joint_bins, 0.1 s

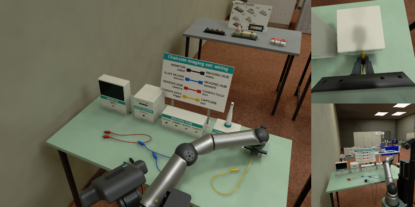R joints 102 53 -52 53 61 71 -56, -326 -648 53, 0 -45 -89, -100 0 0, 11. Torso joints 281. Base. Camera -278 434 1071, 36 -72 -59, -90 -44 0

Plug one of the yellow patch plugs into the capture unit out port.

128 128 128 128 128 128 128 59 128 128 128 128
